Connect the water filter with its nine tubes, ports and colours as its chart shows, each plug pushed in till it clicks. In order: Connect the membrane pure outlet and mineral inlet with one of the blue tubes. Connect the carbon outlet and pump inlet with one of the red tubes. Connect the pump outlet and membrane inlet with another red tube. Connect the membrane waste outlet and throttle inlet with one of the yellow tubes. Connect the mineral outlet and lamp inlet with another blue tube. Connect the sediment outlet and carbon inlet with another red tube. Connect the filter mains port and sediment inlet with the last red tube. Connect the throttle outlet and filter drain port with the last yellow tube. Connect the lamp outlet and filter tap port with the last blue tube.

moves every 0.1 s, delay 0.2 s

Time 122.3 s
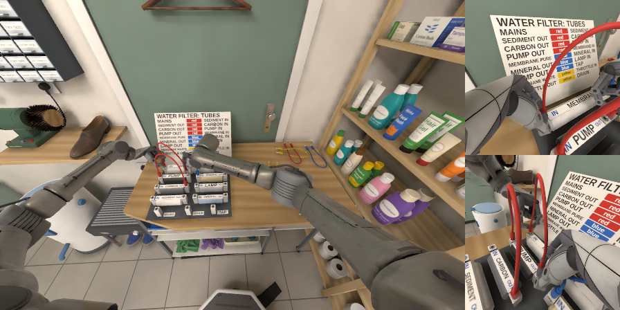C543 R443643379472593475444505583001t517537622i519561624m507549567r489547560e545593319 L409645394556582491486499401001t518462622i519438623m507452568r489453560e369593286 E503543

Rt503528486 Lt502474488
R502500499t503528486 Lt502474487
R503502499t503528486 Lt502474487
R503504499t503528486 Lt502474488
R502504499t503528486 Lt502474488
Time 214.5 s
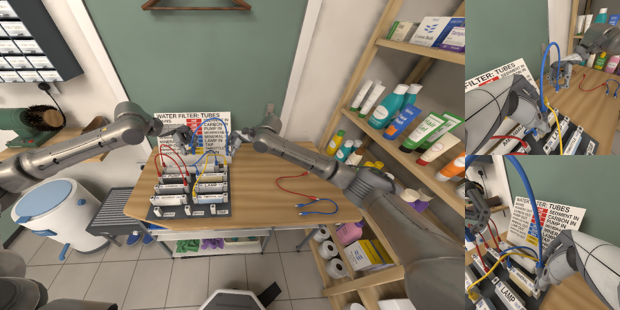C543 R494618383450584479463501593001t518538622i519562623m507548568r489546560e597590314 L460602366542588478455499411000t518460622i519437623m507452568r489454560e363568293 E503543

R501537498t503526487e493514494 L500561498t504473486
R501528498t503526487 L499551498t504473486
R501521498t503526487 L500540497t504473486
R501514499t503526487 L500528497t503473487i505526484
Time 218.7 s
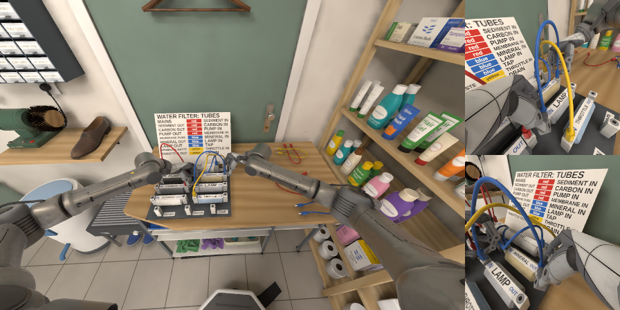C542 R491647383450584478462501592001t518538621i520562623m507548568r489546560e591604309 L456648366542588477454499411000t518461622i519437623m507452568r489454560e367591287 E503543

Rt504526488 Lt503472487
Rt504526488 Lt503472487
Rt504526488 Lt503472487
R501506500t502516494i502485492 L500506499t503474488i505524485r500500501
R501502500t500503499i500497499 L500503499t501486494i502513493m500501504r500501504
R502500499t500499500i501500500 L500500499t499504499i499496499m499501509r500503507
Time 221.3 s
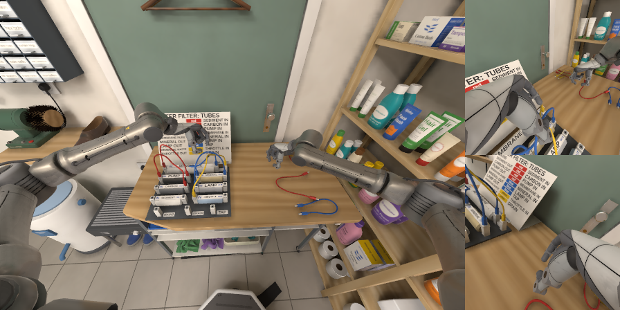C543 R553638385485599493460501592011t517532622i518570624m507547580r489544571e625583297 L475602376546586477456499410020t516475622i517424624m507453580r489457571e372574304 E503543

R518525498504500492500 L555526513501497496500
R504517498503500495500 L549532512501497497500
R499509498 L544537511501497497500
L537535509501498497500
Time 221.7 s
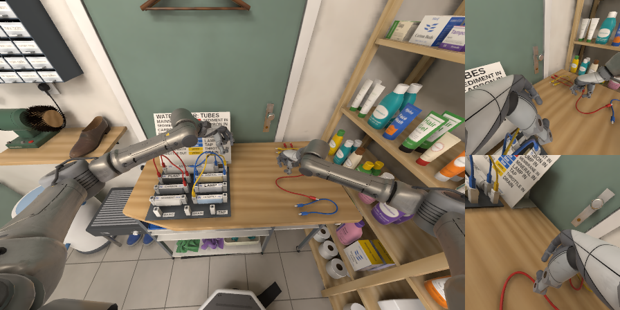C543 R566649385499600499460501591011t517532622i518570624m507547580r489544571e628585291 L500610382551583477459500409020t516475622i517424624m507453580r489457571e391584316 E503543

L526527506501498498500
L516516503501498498500
L506507500
L500503499
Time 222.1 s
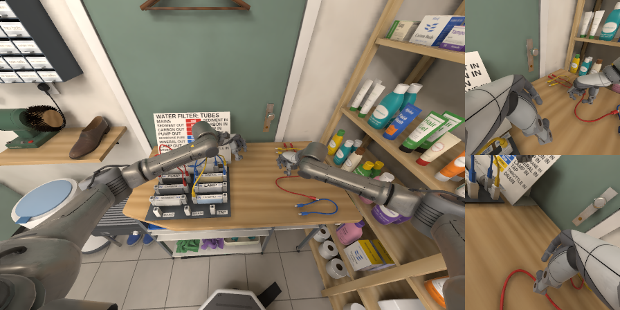C543 R566651385500600500459500591011t517532622i518570624m507547580r489544571e628586291 L515623386554581478461501408020t516475622i517424624m507453580r489457571e406594319 E503543

hold
L499500499500500500500
hold
hold
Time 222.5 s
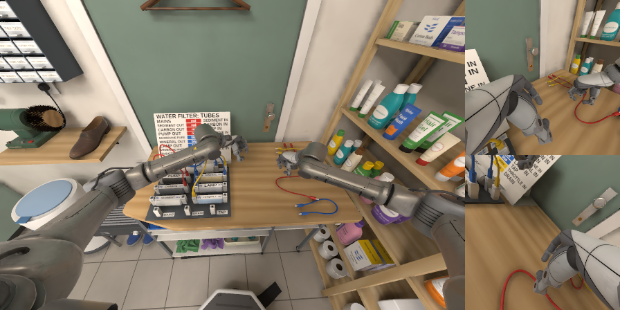C543 R566650385500600500459500591011t517532622i518570624m507547580r489544571e628586291 L516624386555581479462502407020t516475622i517424624m507453580r489457571e408596319 E503543

hold
hold
R498499499
hold
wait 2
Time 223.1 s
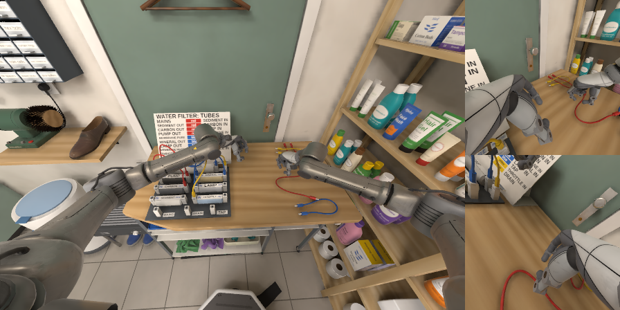C543 R566650385500600500459500591011t517532622i518570624m507547580r489544571e628586291 L516624386555581479462502407020t516475622i517424624m507453580r489457571e408596319 E503543

R499506498500499500500
R499515497500498500500
R499524497500498500500
R499527499
R498525500
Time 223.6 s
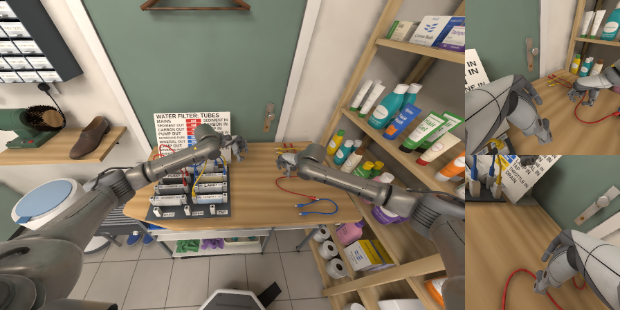C543 R566654385500600499458501591011t517532622i518570624m507547580r489544571e627588291 L516624386555581479462502407020t516475622i517424624m507453580r489457571e408596319 E503543

R498520500
R498513500
R499508500
hold
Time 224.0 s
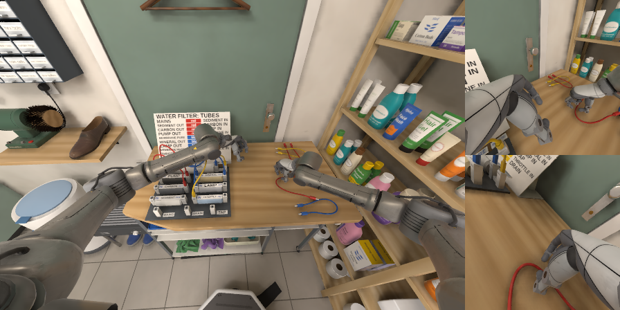C543 R565664385500600499457501590011t517532622i518570624m507547580r489544571e624594290 L516624386555581479462502407020t516475622i517424624m507453580r489457571e408596319 E503543

hold
hold
R500500499500499500500t500503500i500497500
Rt501505500i501496500
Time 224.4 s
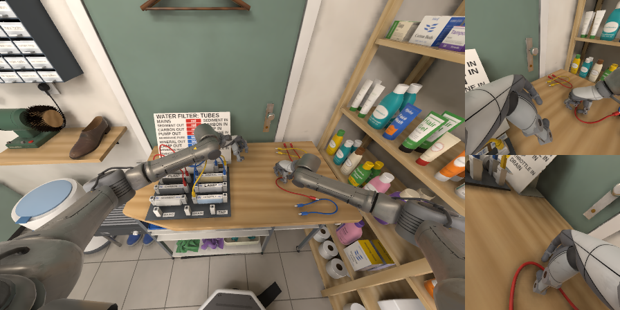C543 R565666386500600500457500590010t517532622i518570623m507547580r489544571e623595290 L516624386555581479462502407020t516475622i517424624m507453580r489457571e408596319 E503543

Rt501505500
Rt501505500i500496501
Rt501505500i500496501
Rt501505500i500496501
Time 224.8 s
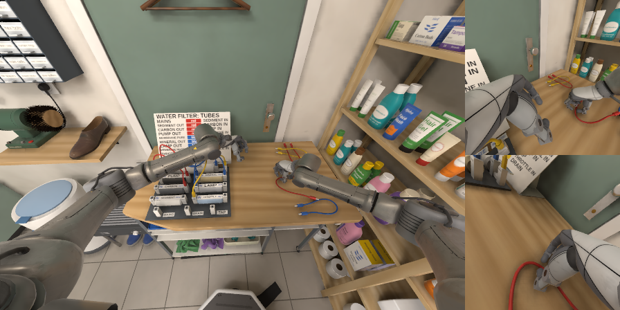C543 R565666386500600500457500590004t517537622i519566623m507547580r489544571e623595291 L516624386555581479462502407020t516475622i517424624m507453580r489457571e408596319 E503543

Rt501505500i501495500
Rt501505500i501495500
R499500498t501505500i500495500
R499500498t501506500i500494500
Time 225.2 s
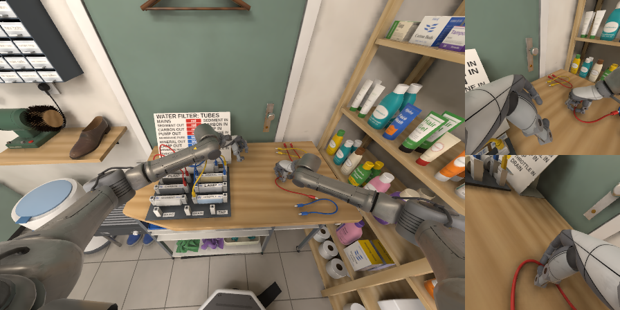C543 R565666386500600500457500590000t518542623i519562624m507547580r489544571e623595291 L516624386555581479462502407020t516475622i517424624m507453580r489457571e408596319 E503543

Rt501506497i501494497
Rt502518491i503483490m500500497r500500497
R500500498t504528485i506474483
R500499499t504530484i504472481m500500496r500500497
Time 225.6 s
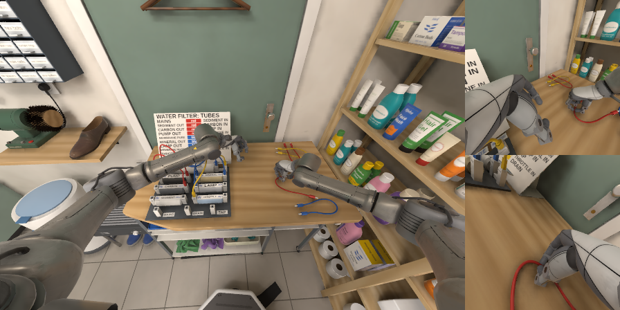C543 R565666386500600500457500590000t518543623i519561625m507547580r489544571e623594291 L516624386555581479462502407020t516475622i517424624m507453580r489457571e408596319 E503543

Rt504529483m500500497r500500497
R499499499t504530483m500500497r500500497
Rt504531483m500500497r500500497
Rt504531483m500500497r500501497
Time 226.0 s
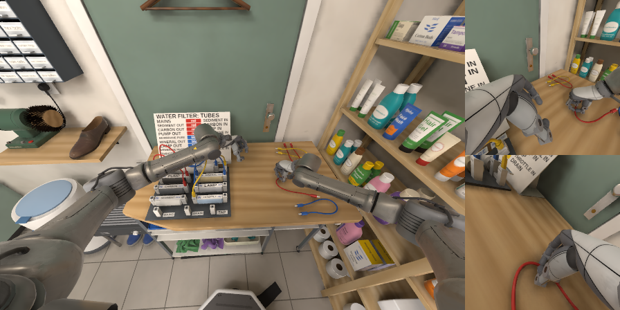C543 R565666386500600499457501590000t518542623i520558623m507547575r489544567e623594290 L516624386555581479462502407020t516475622i517424624m507453580r489457571e408596319 E503543

R499499499t504531483m500500497r500501497
R499496499t504531483m500500497r500501497
R499489499t504531483m500500497r500501497
R498475501501503501500t504531483m500501497
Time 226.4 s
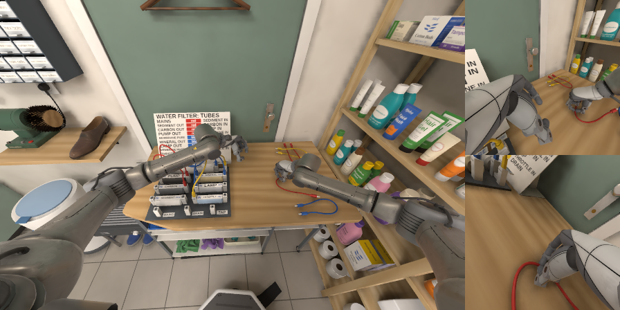C543 R565666385500600499457501590000t518542623i520557623m507547571r489545563e623595290 L516624386555581479462502407020t516475622i517424624m507453580r489457571e408596319 E503543

R496460502501506503500t504531483r500501499
R494447504501510505500t504531483m500501499
R492441506501513506500t504531483
R491439507500514507500t504531483
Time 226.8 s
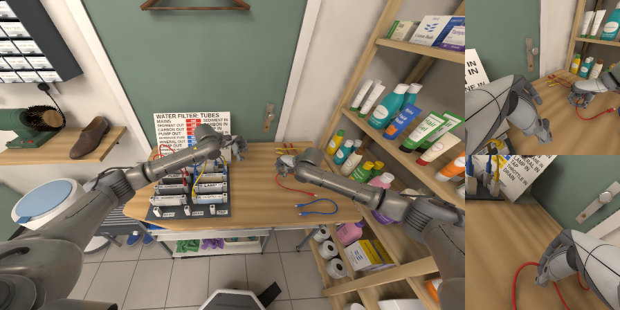C543 R564654386497600501462498593000t518542623i520557623m507548568r489546561e625592290 L516624386555581479462502407020t516475622i517424624m507453580r489457571e408596319 E503543

R491438507500515508500t504531483e501481512
R489438508499515508500t504531483 L502501503
R488438509499515508500t504531483 L506503510
R487438510499515508500t504531484 L513508521
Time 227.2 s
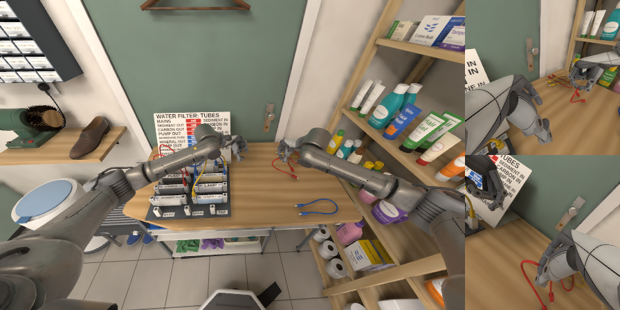C543 R560628390486599503483494598000t518542623i520557623m507549568r489546561e627585292 L516624387555581479462502407020t516475622i517424624m507453580r489457571e408596319 E503543

R486440512498515509500t504531484 L519513532
R483443514498514509500t504531484 L522515537501500501500
R480447516498514508500t504531484 L522514536
R481456514498512506500t504531484e478481526 L517511529
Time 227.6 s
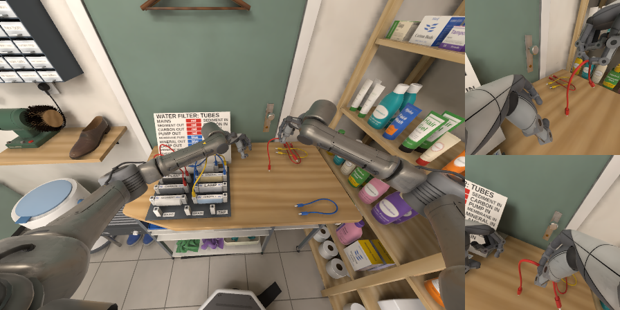C543 R554603395474597505506496600000t518542623i520557623m507549568r489546561e625578300 L522629397555581478461501408020t516475622i517424624m507453580r489457571e417595323 E503543

R484469510498508504500t504531484e482484520 L511508519502499500500
R489482505499504502500t504531484 L506503510
R495492502500502501500t504531484
Rt504531484
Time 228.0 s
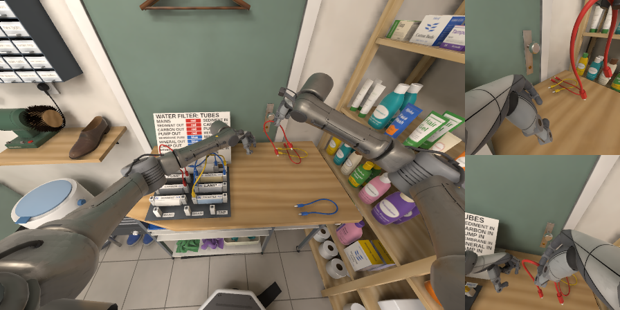C543 R547587400467594507521500598000t518542623i520556623m507549568r489546561e617570309 L529634408554581479461502408020t516475622i517424624m507453580r489457571e432591328 E503543

Rt504531484 L499499499
Rt504531484
Rt504531483
Rt504531483
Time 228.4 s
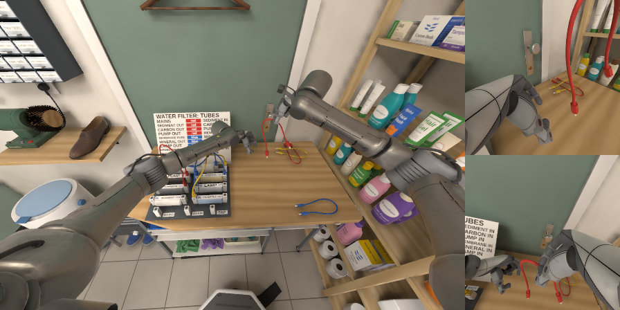C543 R547586401467594507522500598000t518542623i520557623m507549568r489546561e616569310 L530634409554582480462503408020t516475622i517424624m507453580r489457571e433591328 E503543

R499499498t504531484
Rt504531484
Rt504531484
Rt504531483
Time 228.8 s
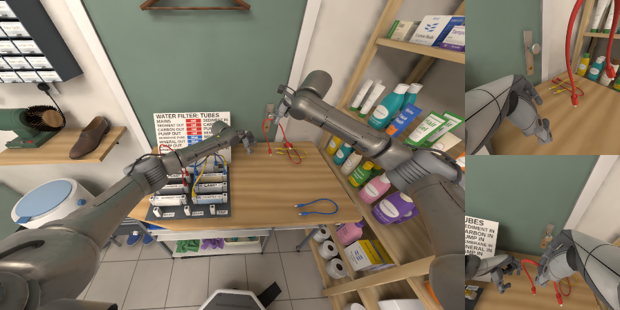C543 R547586401467594507522500598000t518542623i520556623m507549568r489546561e616570310 L530634409554582480462503408020t516475622i517424624m507453580r489457571e433591328 E503543

Rt504531483
Rt504531484
Rt504531484
Rt504531484 L499499498
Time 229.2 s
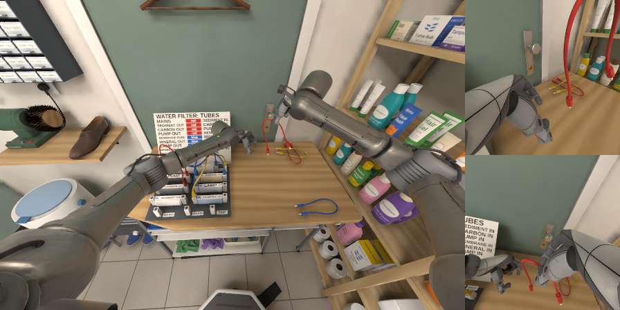C543 R547586401467594507522500598000t518542623i520556623m507549568r489546561e616570310 L530634409554582480462503408020t516475622i517424624m507453580r489457571e433591328 E503543

Rt504531483
Rt504531483
Rt504531484
Rt504531484
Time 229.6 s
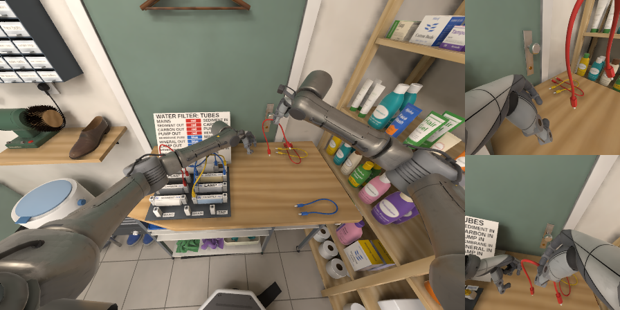C543 R547586401467594507522500598000t518542623i520556623m507549568r489546561e616570310 L530634409554582480462503408020t516475622i517424624m507453580r489457571e433591328 E503543

Rt504531484
Rt504531483
Rt504531483
Rt504531484
